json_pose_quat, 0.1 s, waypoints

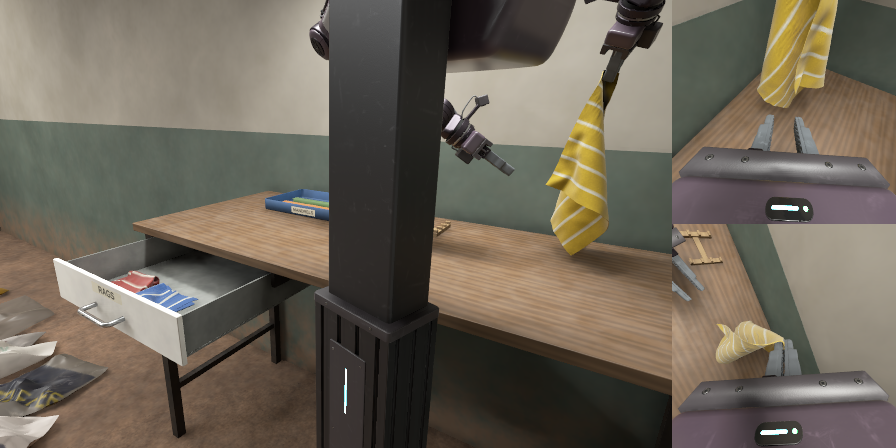R 495 -84 1273, 56 34 -76, 82 -7 57, 2. L 394 67 1066, 53 -62 -58, -76 -66 0, 29. Base. Camera -515 -378 1202, 62 73 -28, 76 -65 0
{"right": {"position": [0.495, -0.084, 1.273], "rotation": [0.090, 0.649, 0.677, 0.335], "gripper": 0.002}, "left": {"position": [0.394, 0.067, 1.066], "rotation": [0.192, 0.808, -0.368, 0.417], "gripper": 0.029}, "base": [0.000, 0.000, 0.000]}

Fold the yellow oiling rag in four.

{"right": {"rotation": [0.093, 0.649, 0.675, 0.338], "gripper": 0.000}, "left": {"rotation": [0.191, 0.806, -0.373, 0.417]}, "base": [0.001, 0.000, 0.000]}
